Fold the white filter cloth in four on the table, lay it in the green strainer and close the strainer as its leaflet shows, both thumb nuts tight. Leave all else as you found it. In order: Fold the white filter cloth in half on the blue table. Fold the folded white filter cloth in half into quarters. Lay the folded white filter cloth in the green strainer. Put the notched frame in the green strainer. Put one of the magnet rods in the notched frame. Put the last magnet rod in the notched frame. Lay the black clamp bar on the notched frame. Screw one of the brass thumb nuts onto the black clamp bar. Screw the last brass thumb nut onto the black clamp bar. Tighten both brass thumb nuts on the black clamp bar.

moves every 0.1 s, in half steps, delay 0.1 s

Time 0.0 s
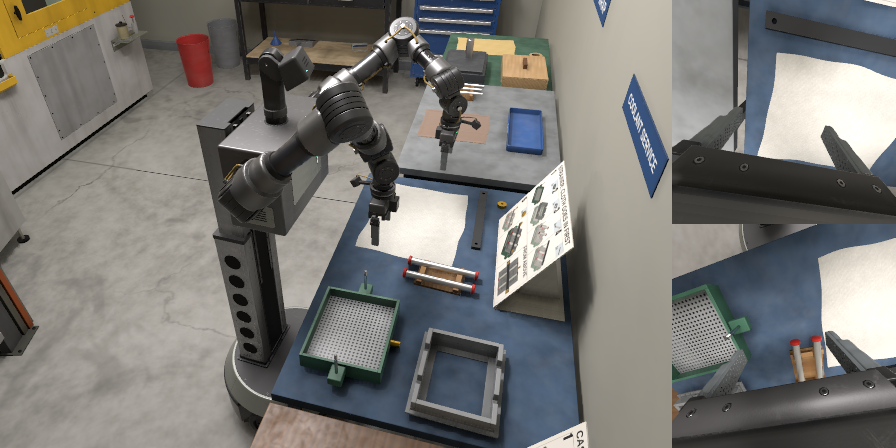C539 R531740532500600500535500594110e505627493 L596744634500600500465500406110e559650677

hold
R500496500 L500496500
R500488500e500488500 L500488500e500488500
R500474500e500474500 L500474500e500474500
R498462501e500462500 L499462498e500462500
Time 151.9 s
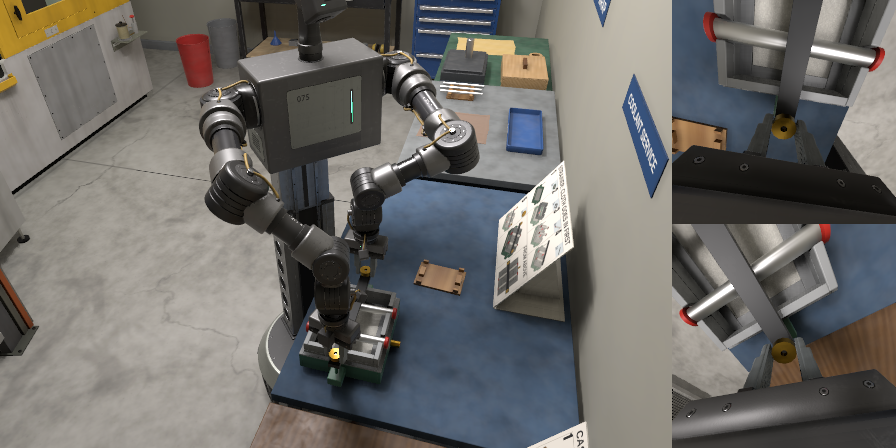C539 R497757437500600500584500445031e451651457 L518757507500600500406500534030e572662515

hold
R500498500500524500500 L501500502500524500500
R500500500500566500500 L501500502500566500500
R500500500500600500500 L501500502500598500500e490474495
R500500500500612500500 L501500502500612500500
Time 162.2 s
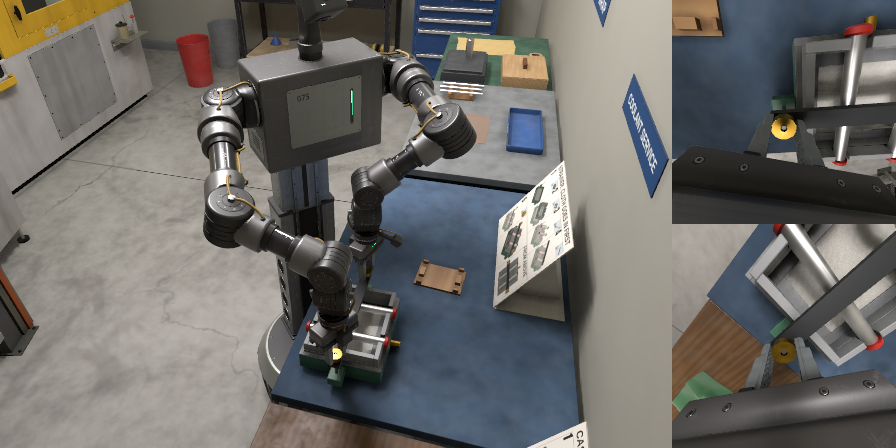C539 R497757437500600500580500560030e444666457 L518757507500600500436500423030e566649513

R500500500500568500500 L501500502500568500500
R500500500500528500500 L501500502500528500500
hold
hold
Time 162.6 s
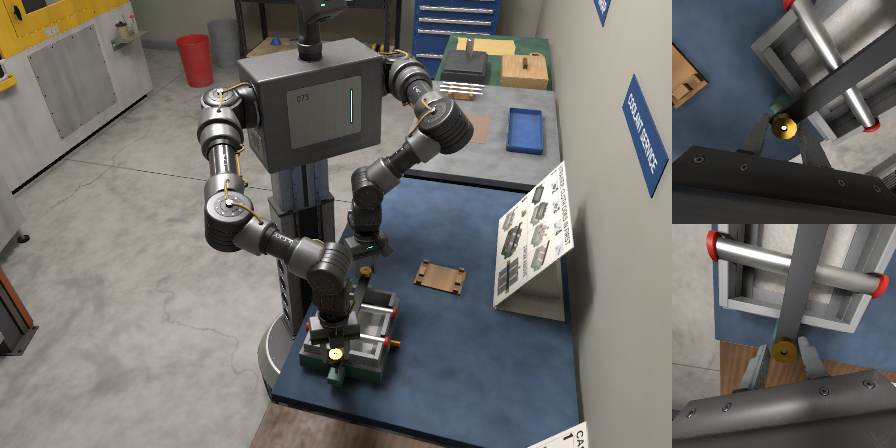C539 R497757437500600500599500514040e444669458 L518757507500600500407500464040e564646513

hold
R500500500
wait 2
R500500500500456500500e499484498 L500498500500456500500
R500500500499412498500 L500498500500412500500
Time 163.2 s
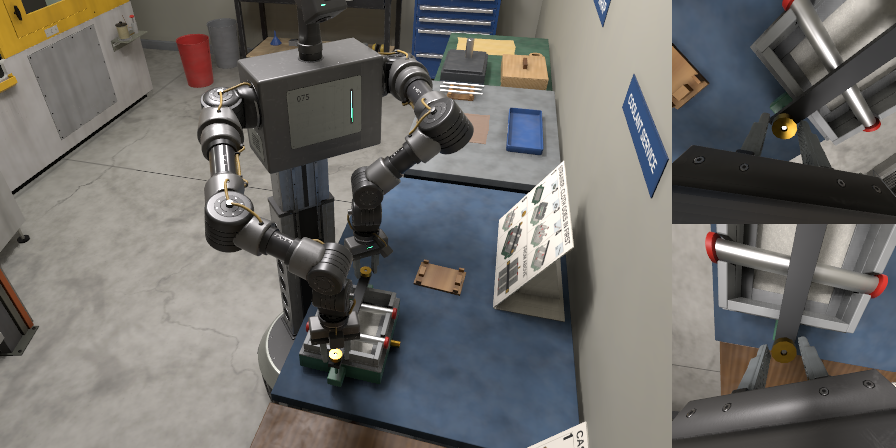C539 R497757437500600500599500513040e444669458 L519757507500600500407500464040e564646513

R500498500499390498500 L500500500500390500500
R501498502500388500500 L500500500500388500500
R500498500498388501500 L500500500499388498500
R500500500498388501500e509472499 L500500500499388498500
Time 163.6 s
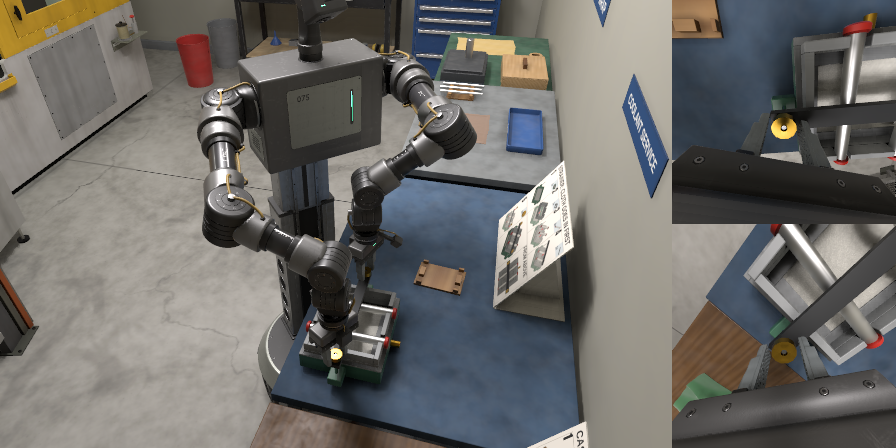C539 R497757437501600500568499573040e444665457 L518757507500600500450500413040e567651513

R501500502500390500500 L500500500500390500500
R501498502500390500500 L500500500500390500500
R500500500500388500500 L501502502500388500500
R500500500499388498500e511470498 L501500502499388498500
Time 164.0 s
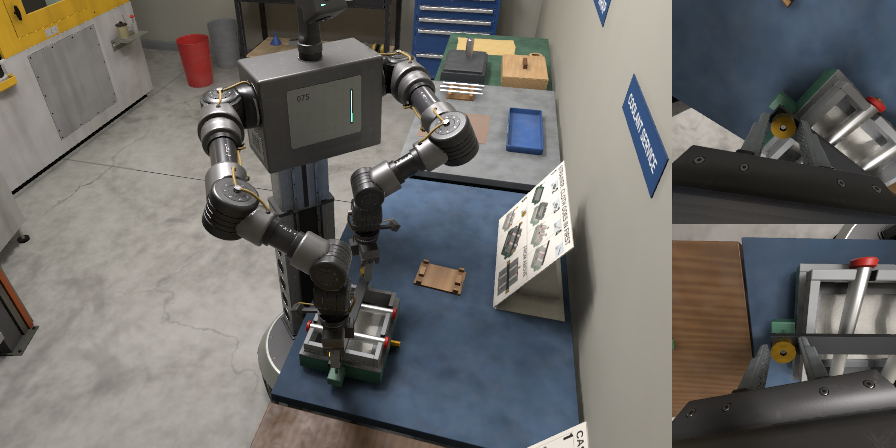C539 R497757437500600500496500600040e446660457 L518757507500600501527501404040e570656514

R500500500499388498500 L500500500499388498500e507518503
R500498500500388500500 L498500501499388498500
R501498502498390501500 L498500501500388500500
R500498500497388499500e505486501 L500500500500388500500e503502501
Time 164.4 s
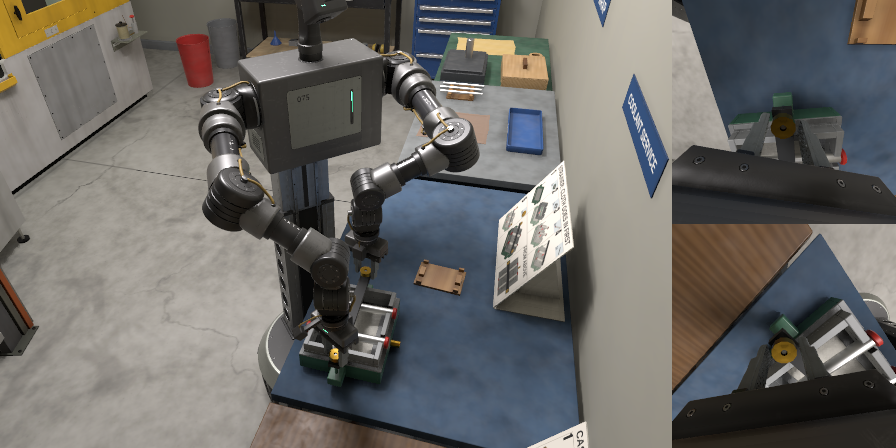C539 R497757437501600501426500567040e449654457 L518757507500600500587500451040e572661515

R500500500499388498500e499496498 L500500500498388501500
R500500500500390500500e500500500 L500500500499390498500e498506501
R498500501500390500500e500502500 L498500501499390498500e496496498
R500500500500390500500e498504497 L500500500500390500500e495496499
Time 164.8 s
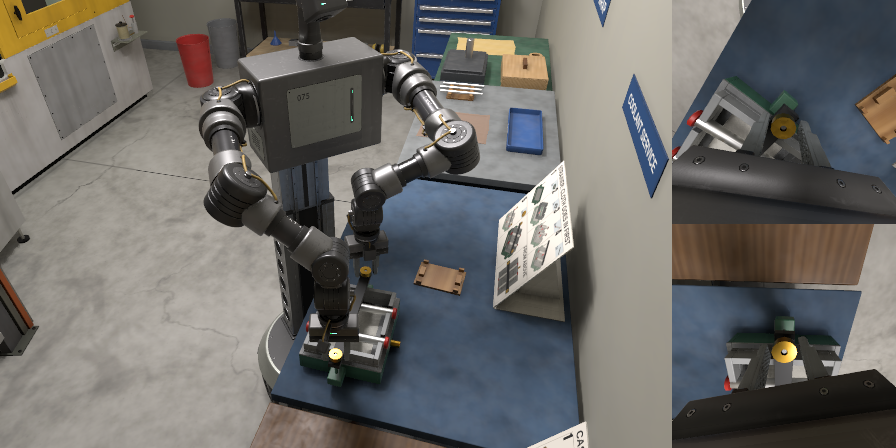C539 R497757437501600500400501494040e450652457 L518757508500600500596500528040e573663515

R500498500499390498500 L500498500500388500500
R500500500497390499500e498498501 L500500500500388500500e500500500
R501500502498388501500e500504500 L501500502500390500500e497496499
R500500500500388500500 L500498500499390498500e497498499
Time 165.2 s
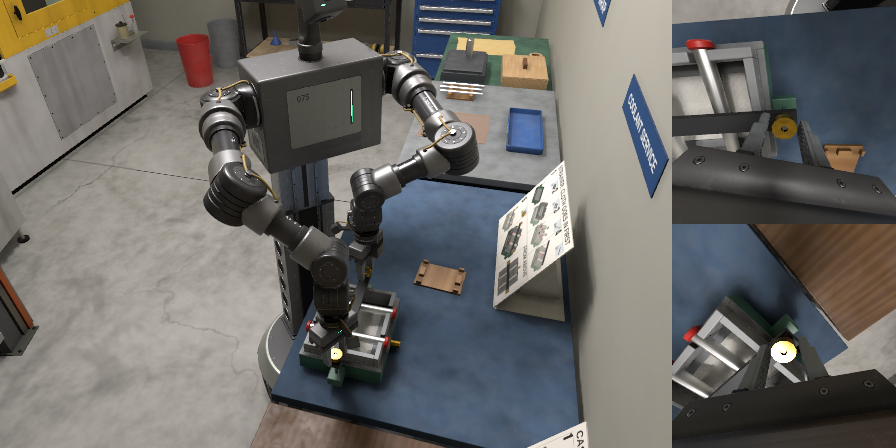C539 R497757437501600500433501425040e450652457 L518757507500600500547500588040e572663515

R500500500500388500500e500500500 L498500501500388500500e497496499
R500500500499388498500e495504499 L500502500500388500500
R500500500500388500500e497502499 L501500502500388500500e504506502
R500498500498388501500e500498500 L500498500500388500500e497494499
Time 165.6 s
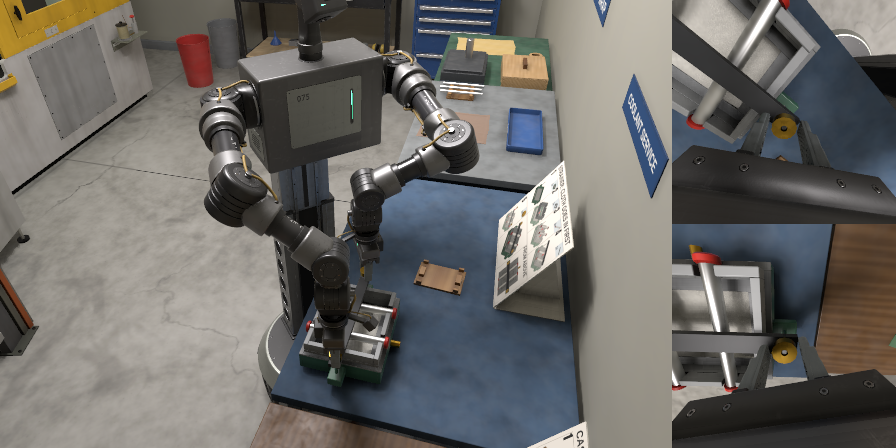C539 R497757437501600500506500400040e450652457 L518757507500600500471500596040e572662515

R500500500498388501500 L500500500500388500500
R500500500500396500500 L500500500500396500500
R500500500500432500500 L501500502500432500500e504510502
R501498502500472500500 L503500501500472500500
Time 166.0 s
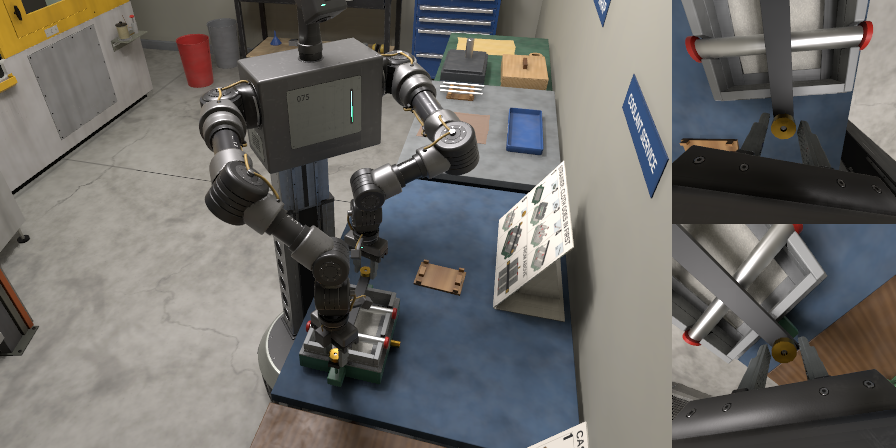C539 R497757437500600500574500433040e451651457 L518757507500600501413500549040e573663515

hold
R498500501500500500460 L500500500500500500460
hold
R500500500
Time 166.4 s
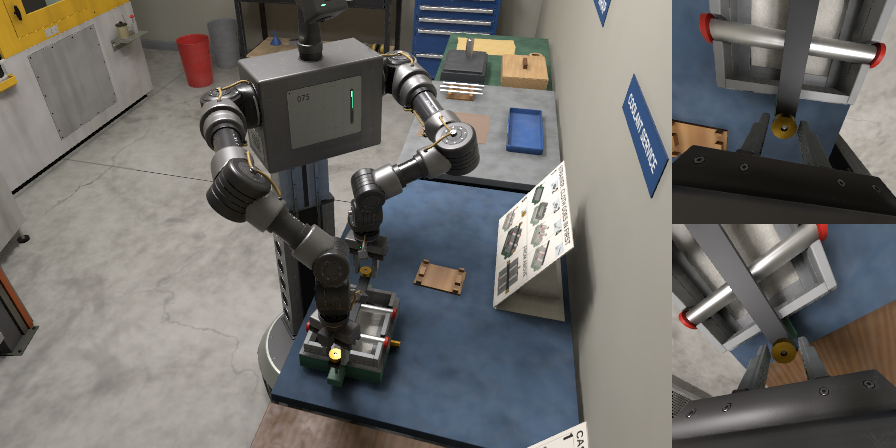C539 R497757437500600500582500443038e452650457 L518757508500600501407500537039e573663515

hold
R500500500500508500500 L500498500500508500500
R500500500500544500500 L500500500500544500500
R500500500500584500500 L500500500500584500500
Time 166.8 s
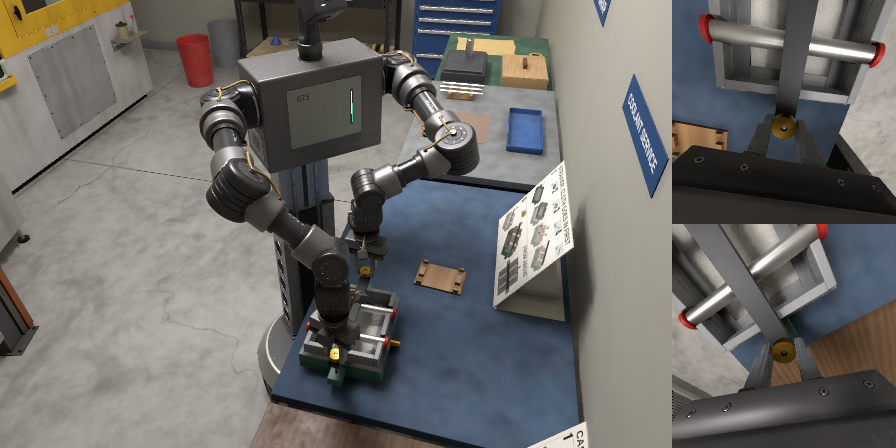C539 R497757437500600500581500441030e452650457 L518757508500600501408500539031e573663515

R500500500502608499500 L500500500500606500500
R500500500502612499500 L500500500500612500500e490474495
R500500500502612499500 L500500500500614500500
R500500500502612499500 L500500500500612500500
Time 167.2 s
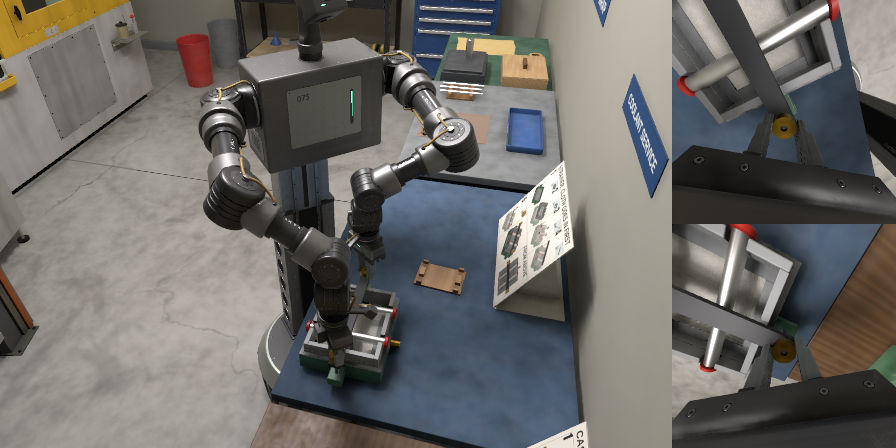C539 R497757437500600500527500404030e449655457 L518757507500600500452500588031e571660515

R500500500502612499500 L500500500500610500500e488476496
R500500500502612499500 L500500500500612500500
R500500500502612499500 L500500500500612500500
R499500503502612499500 L500500500500612500500e484472493
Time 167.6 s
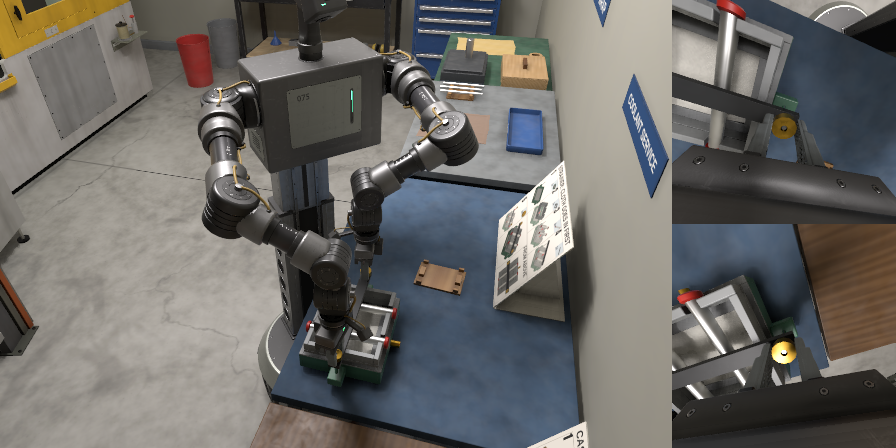C539 R497757437500600500450500413030e446660457 L518757507500600500528500596031e569655514

R501500502502612499500 L500500500500612500500e491484496
R501500502502612499500 L500500500500614500500e497496499
R501500502502612499500 L500500500500612500500
R501500502502612499500e498506501 L500500500500612500500e499500498
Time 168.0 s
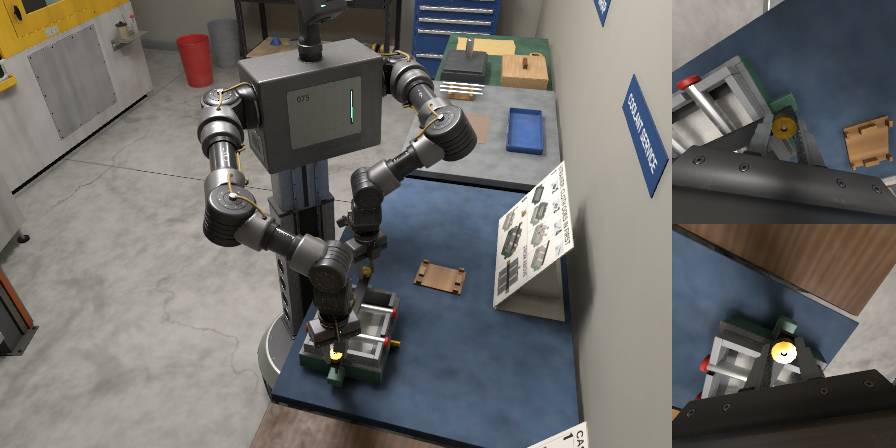C539 R497757437500600500403500474030e445665457 L518758507500600500588500547031e567652513

R501500502502612499500e498496501 L500500500500612500500
R501500502502612499500e502496499 L500500500500612500500e502504499
R501500502502612499500e496498500 L500500500502612499500e503506501
R501500502502612499500 L500500500502612499500
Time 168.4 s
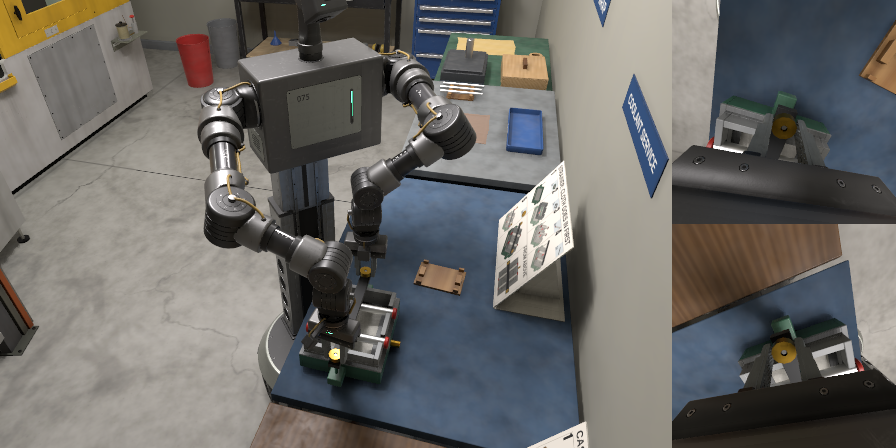C539 R497757437500600500414500551030e445666457 L518758507500600500596500470031e567651513

R501500502500610500500e500498500 L500500500500612500500e500502500
R501500502500612500500 L500500500500614500500
R501500502502612499500e497496499 L500500500501612502500e504504500
R501500502502612499500 L500500500501610502500e504506500
